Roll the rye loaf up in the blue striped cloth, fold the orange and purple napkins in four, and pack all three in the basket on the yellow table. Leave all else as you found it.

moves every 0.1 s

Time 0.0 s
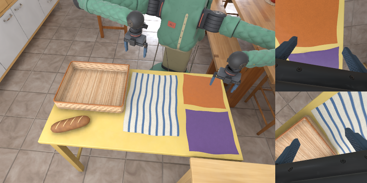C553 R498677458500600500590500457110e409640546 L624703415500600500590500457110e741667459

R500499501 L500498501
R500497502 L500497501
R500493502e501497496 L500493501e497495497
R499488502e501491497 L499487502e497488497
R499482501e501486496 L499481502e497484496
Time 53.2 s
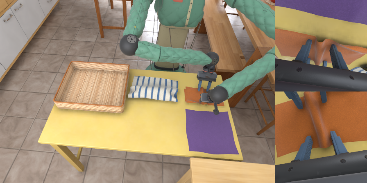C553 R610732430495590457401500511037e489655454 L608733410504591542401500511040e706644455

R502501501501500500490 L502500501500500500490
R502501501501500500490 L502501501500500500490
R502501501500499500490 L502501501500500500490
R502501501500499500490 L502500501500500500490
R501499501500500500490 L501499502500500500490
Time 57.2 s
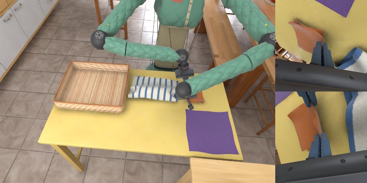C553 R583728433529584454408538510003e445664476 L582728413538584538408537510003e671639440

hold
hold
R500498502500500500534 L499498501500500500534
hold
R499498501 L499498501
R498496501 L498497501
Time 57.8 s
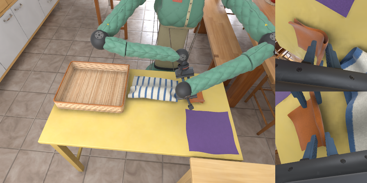C553 R583727433529584454408538510031e445664476 L582727413538584538408537510035e671639440

R493488502500500503500 L495491502500500501500
R488478501500498505500e496478496 L492483501500499503500e495496499
R489473493501491509500 L495474493498495507500e504493500
R491474484503483512500 L503471483496489509500e516493503
R497480477503477513500 L518477472494483509500e528497507
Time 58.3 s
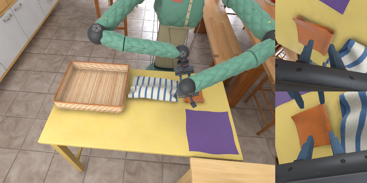C553 R578717430524588459403526498037e443649473 L580718410528588538404530501037e676635441

R502487474503474512500 L530487463492478509500e535500510
R504490473504474512500 L535491459492476509500e538502513
R503490471504474512500 L535490458491475509500e535503513
R502493469503473511500 L535491459491475508500e530504512
R501496468503473511500 L534493460491475507500e525505511
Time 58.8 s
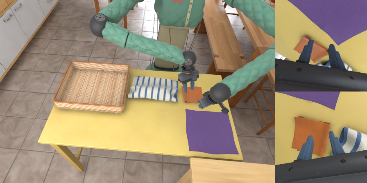C553 R580713415520595475412506453037e451632466 L598713388498596529411511457037e697633449

R500499465503472510500e526494485 L532498464492474504500
R499503461503472509500e528502485 L531503468492474501500
R498509457503474508500 L528508472493474498500
R498511455503475507500 L526510475494474497500
R497514456502476506500 L526514479495474495500e502505502
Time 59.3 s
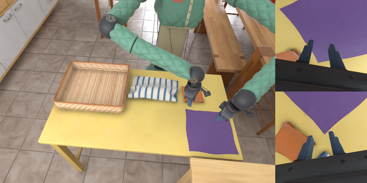C553 R580716392512599490445498417037e466631459 L615716371487598512441502419037e708635455

R497515455502476505500 L526515481496473494500e497505499
R497515455502476505500 L523514483496473494500e494505497
R498514456502476506500 L523516484496474494500e492506496
R498513462502479505500 L520514486497479495500
R498509470501484504500 L515509490498484496500
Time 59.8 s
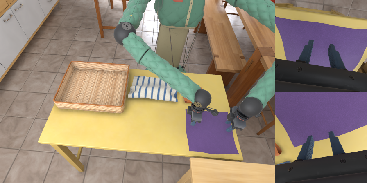C553 R580725368505600499485500401037e486636452 L628725361494600502485501401037e709635456

R497505484500491502500 L508504496498491497500
R498500495
hold
L499497501500500500500
R500500501 L499500500
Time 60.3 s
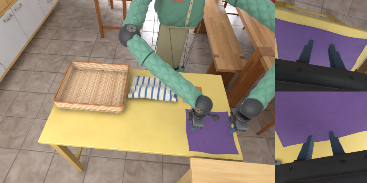C553 R579726364504600500493500400037e490638451 L630726360496600500493499400037e710635456

R500509499 L498509500
R499517497 L498517500
R498517498 L498518500
R499512500 L498512501
R499504501 L499503501
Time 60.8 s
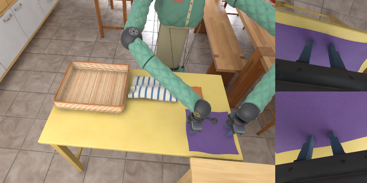C553 R579733362504600500493500400037e492642451 L630734359496600500493500400037e708639455

R499501502 L499501502
hold
hold
R499501500500500500490 L500501500500500500490
R499501499500500500490 L500501498500500500490
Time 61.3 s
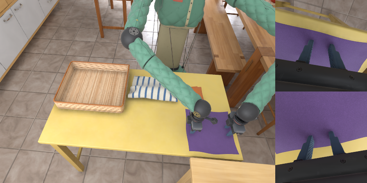C553 R579733362503600500493500400037e493642451 L630734359496600500493500400032e707640455

R499501498500500500490 L499501498500500500490
R499501498500500500490 L499501498500500500490
R499501498500500500490 L499501498500500500490
R499501498500500500490 L499501498500500500490
R499501499500500500491 L499501499500500500490
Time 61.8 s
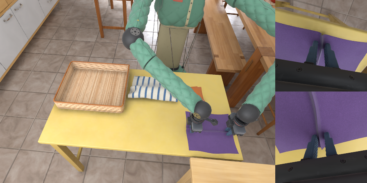C553 R579733361503600500493500400017e494643451 L629734358496600500493500400017e706640454

R499501499499500500491 L499500499499500500492e490504495
R499499500499500500495 L500499500499500500494e491503495
R499497501 L500496501500500500500
R500493501 L500492501
R500489501 L500489501
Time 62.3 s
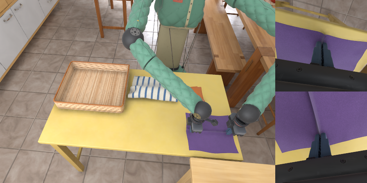C553 R579733360503600499493500400002e494642451 L629733357496600500493500400002e706639454

R499490502 L500491502
L499495502
hold
hold
hold
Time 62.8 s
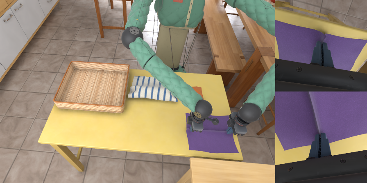C553 R579731360503600499493499400002e493641451 L629731357496600500493500400002e706638454

hold
hold
R498498502 L499497502
hold
R499498501
hold
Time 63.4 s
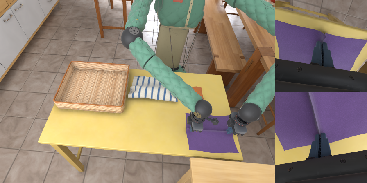C553 R579731360503600499493499400002e493641451 L629731357496600500493500400002e706638454

hold
hold
R499485501 L499486501
R499471501 L499472501
R499459500 L499458500e495485496
R499452499 L499451499
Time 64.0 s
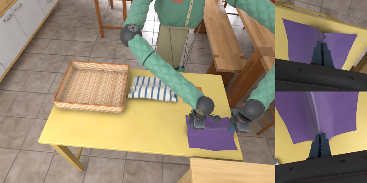C553 R579721360503600499493499400002e491636451 L629721357496600500493500400002e708633454

R499448497 L499447497
R499453499 L499453499499500500500
R500472511496500500500 L500470510495500500500e507491504
R501493524491500500500 L502494524492500500500e519498511
R502512532489500501500 L503511532490500501500e525505515
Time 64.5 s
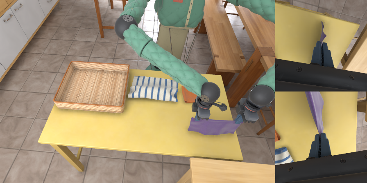C553 R579704364503600493493493401002e484625452 L630704360496600493493493401002e715624459

R502522534489500501500 L502521534489500501500
R502525534489499501500e486506504 L502526534488500501500
R501524532489500501500 L502525532489500501500
R502524532489500501500 L502524532489500501500
R502523531489500501500 L502522532489500501500
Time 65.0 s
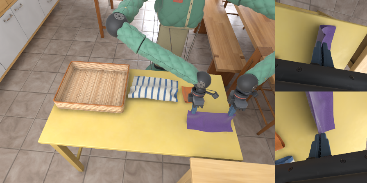C553 R580716381501596472494472404002e474625455 L631716377495596472493472404002e729629469

R502522532488500501500 L502523532488500501500
R502520531489500501500 L502521530489500501500
R501518528490500500500 L501519528490500501500e510515511
R501515523492500500500 L501515523492500501500e508512509
R500509514 L500507514495500501500e503508504
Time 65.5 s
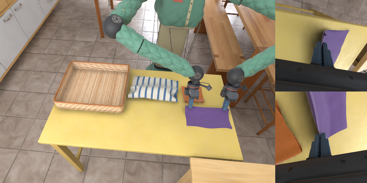C553 R581727395501589454494454411002e469630457 L632727392493589454494454411002e738636478

Le500504500
hold
hold
R499498501499500500500
R499498501499500500535 L499498501500500499535
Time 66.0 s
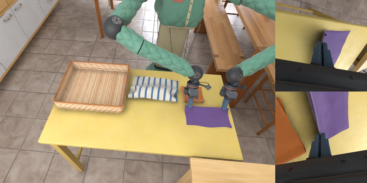C553 R581728396500588453494453412002e470630457 L632728393493588453494453412002e738637479

R499498502 L499498502
hold
R500498503 L500498503
R500497504 L500496504
R500491506501500500500 L500489507502500500500
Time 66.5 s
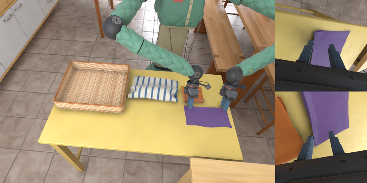C553 R581728397500588453494453412037e469630457 L632728394494588453494453412037e739636479

R500485509503501499500 L499482510504501500500
R503478514506506496500 L496476507508507499500
R506474516509512493500 L493473499512514499500
R508477513510517491500 L488478487515520499500
R509485509510521489500e503509499 L486487479515524499500
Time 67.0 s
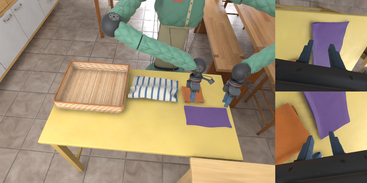C553 R584717403502593463476465409037e467628458 L629717394488595470477468408037e737629477

R510492506509522488500e503513499 L485493475514525500500
R511492505508523488500 L486493474514525500500
R512493504508523489500 L487493476514524499500
R512493503507524489500 L486491477513525499500e458504468
R512497501505524489500 L485495481512526500500e456507469
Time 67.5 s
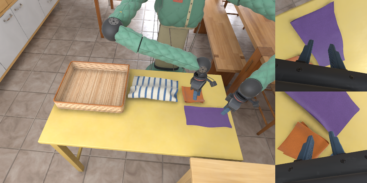C553 R589715405508597476439486422037e468634458 L623715381482598500441489420037e722628463

R513498497503524490500 L484498485511526500500e455511471
R515502493500525492500 L484503489510526500500e453514472
R516506490497526494500 L483506492509526500500e452515474
R516510487494526496500 L483509495507527501500e454516477
R516512485493526498500 L482510498507527502500e453517478
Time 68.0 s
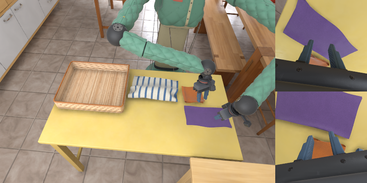C553 R598717400510595470407498464037e475641456 L614717374489595529408501461037e701632451

R515511485493525498500 L482511500507527502500e454517481
R514510485493525498500 L482510500506526501500
R512509488494522498500 L484509500505523501500
R509505491495516499500 L488507500504517501500
R505502496497509500500 L493503501502510501500
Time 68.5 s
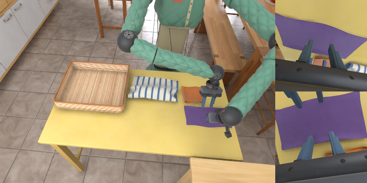C553 R605723393498591459400500504037e488648453 L606723373501591542400500504037e684638444

L497500502500503500500
hold
L500498501
R499500501500500500528 L500500500500500500528
R499507503500499500500 L500507498500499500500
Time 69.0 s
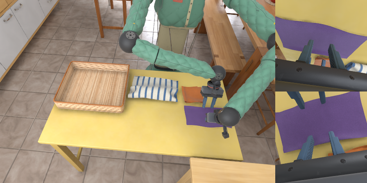C553 R606724393497591458400500507037e489649453 L605724373502591542400500507037e683639444

R499514506500498500500 L501514497
R499516508500498500500 L501516497500498500500e484513497
R499514507 L501514497
R499511505 L500510499499499499500
R499508503500499499500e505506500 L499507501
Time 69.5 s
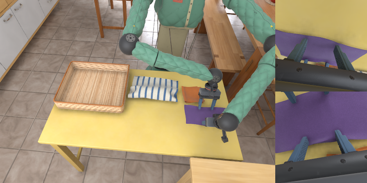C553 R606732395497591458400499505065e489653454 L606732371502591542400500504065e681642443

Re504504500 L500503501
R499501501500500500500 L500501501
hold
hold
hold
R500501501500500500460 L501500501500500500490
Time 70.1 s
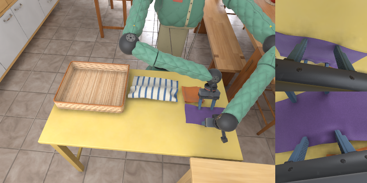C553 R606732395498591457400500504065e489653454 L606733371502591542400500504065e680643443

R501501501500500500490 L502500501500500500490
R502501501500500500490 L502500501500500500490
R502501501500500500490 L502500502500500500490
R502501501500500500490 L502500502500500500490
R502501501500500500490 L502500502500500500490
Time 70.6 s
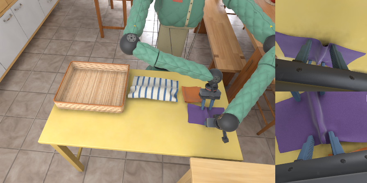C553 R607732395498590457400500504036e490653454 L607733371502591542400500504045e681643443

R502501500500500500490 L502500501500500500490
R501501500500500500490 L502500501500500500490
R501501501501500500490 L502500502500500500490
R502501501501500500490 L502500502500500500490
R501499501500500500490 L501498502500500500490
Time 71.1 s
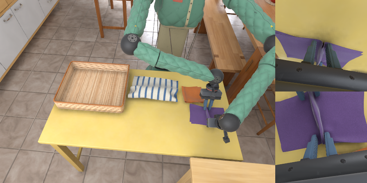C553 R608732395498591458400500504017e491653453 L609733371502591542400500504016e682643444

R500497501500500500491 L500496502500500500490
R499493501500500500491 L499492501499500500492
R499489501500500500490 L499489501499500500493
R499491501500500500484 L499491502
R500495502 L499495502500500500495
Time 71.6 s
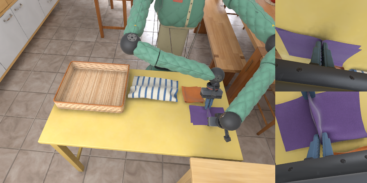C553 R608730395498591458400500504008e491652453 L609730371502591542400500504004e683642444

R500498501
hold
hold
hold
hold
R501484501 L502484501
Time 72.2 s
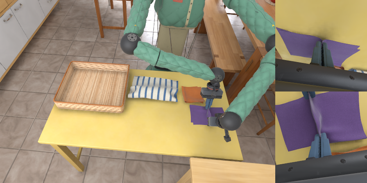C553 R608729395498591458400499504003e491652453 L609729371502591542400500504003e683641444

R504468501500500499500 L505468501e497489497
R511457501499500498500 L511456501500500498500e500480498
R517453501499500496500 L516452501500500496500e502481499
R522453500500500495500 L521453500500500495500e503482500
R521458499500500493500e511491496 L522457500500500493500e499482500
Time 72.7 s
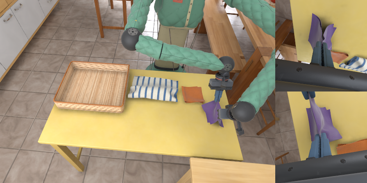C553 R617707395504590457400506504003e493643451 L617707371507591541400506504003e690630446

R509473500499500489500e493501502 L509472500500500489500e483485494
R491493501499500485500e470518510 L491493501500500485500
R474513502499500483500e455532517 L475512502499500483500
R467523502499500484500e453536521 L467522503499500483500
R466526503499500487500e458534522 L466526504499501487500
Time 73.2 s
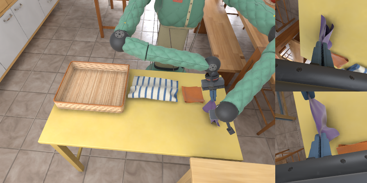C553 R608709395526586456405531504003e477650457 L608709371530586541405532504002e676625441

R467524504499500491500e463527521 L467524503499501491500
R467522504500500495500e468520519 L467521503499500495500
R466521504500500498500e472514517 L465521504
R464521504 L464521504
R464521503 L464521503
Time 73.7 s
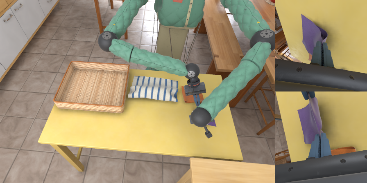C553 R590722396532584456407537504003e458659467 L590722372536584541407537504002e656633437

R468519502 L468518503
R473516502 L473515503
R485509502 L485509502
R496502502
hold
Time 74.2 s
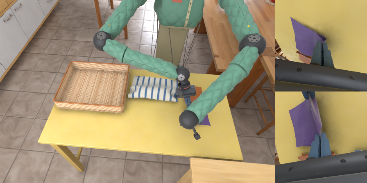C553 R580728396532584456407537504003e450662473 L581727372536584541407537504002e646639437

hold
hold
hold
hold
L502498501
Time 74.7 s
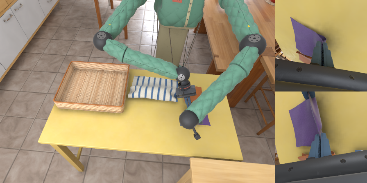C553 R580728396532584456407537504003e450662473 L581727372536584541407537504002e645639437

hold
R502498501
hold
R501499501 L501499501
hold
hold
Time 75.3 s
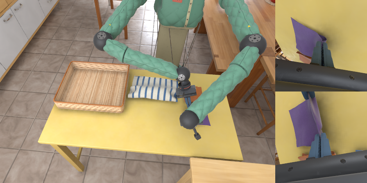C553 R581728396532584456407537504003e450662472 L581727372536584541407537504002e646639437

R500498501500500500534e503499498 L500498501500500500534e485504500
R499498501 L499498501
L499497501
R498496501 L498496502
R495490501500500502500 L493487502500500502500
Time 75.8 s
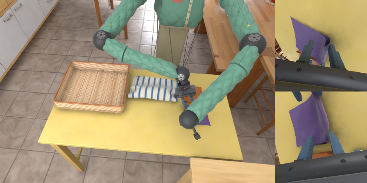C553 R580727396532584456407537504037e449661472 L580727372536584541407537504036e645638437

R491482502500499504500 L491477502499499505500
R485474505501493507500 L503467499494494507500
R479470508501486509500e489469499 L520462496490487508500e539482503
R480473510502480510500e488467501 L537462493486482507500e557479504
R483480512502476511500e491473501 L548467491483479506500e564481510
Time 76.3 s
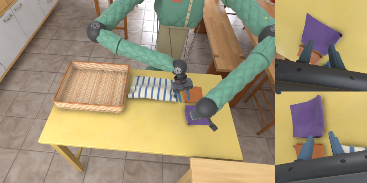C553 R570714399528589464404523483037e443648473 L588709370518594530405525480036e664628438

R484486513503474510500e493478501 L553469489483478506500e565484515
R483486512503474510500 L554469489483477506500e563485519
R482487512503474510500 L553471493484476505500e558488521
R482486513503474510500 L554473497486474504500e554490523
R481486513503474510500 L555477503490473503500e549493524
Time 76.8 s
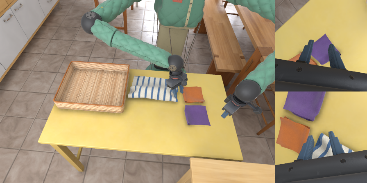C553 R561708406524595481420508440037e438635475 L617695366502600505424505435036e702617451

R482486512503475510500 L552481507493473502500e541494523
R481487512503474510500 L553485511495471501500
R481486512503474509500 L550487514498471500500
R481486513503474510500 L549489517500471500500
R478486513503474510500 L547490517500472500500e528499522
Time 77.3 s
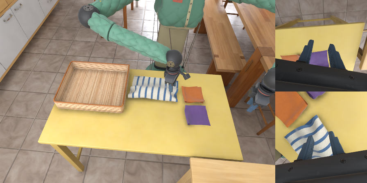C553 R551701412512599494457500410037e436627476 L645688373499600499468499405036e726614467

R474487515503474510500 L540492516500476500500e522497519
R468487518503475509500 L532493513500481500500
R461493522502481507500 L517495508501489499500
R457497523501488505500e476496522 L504497503
R458502522e475498524
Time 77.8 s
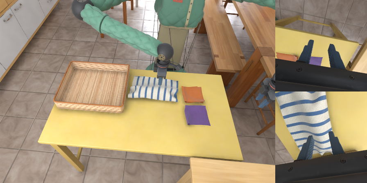C553 R532697422500600499490500400037e426621485 L656687377500600500490500400036e735612476

R469502517 L499499501500500500500
R485501509
R496500504
R500499501
hold
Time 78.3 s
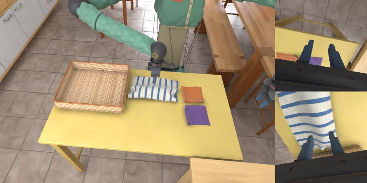C553 R526698425500600500490500400037e420621491 L656687377500600500491500400036e735612476

hold
hold
R498498502 L498497501
L498497502
R498499501 L498497502
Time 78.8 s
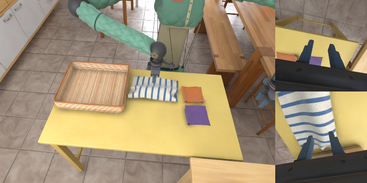C553 R526698425500600500490500401037e420620491 L656686377500600500490500400036e735612476

hold
hold
R500510501500500500540 L499498501
R500522501500500500540
R499531501500500500540
R499534500500500500540
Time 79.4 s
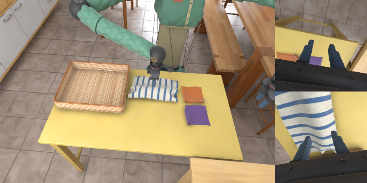C553 R526705425500600500490500401049e421625490 L656686377500600500490500400036e735612476

R500536501500500500540e506517493
R501535501499500499533
R500533501
R499531501
R499527501
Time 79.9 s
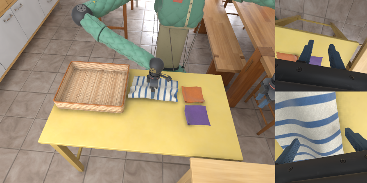C553 R526724424500600500490500401110e423634488 L656686377500600500490500400036e735612476

R499522501
R499513501
hold
hold
hold
hold
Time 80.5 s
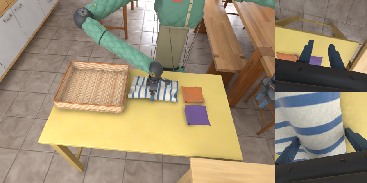C553 R526732424500600500490500401110e423637488 L656686377500600500490500400036e735612476

hold
R500499500
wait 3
R500499501500500500460
R500499501500500500460
R500499501500500500460
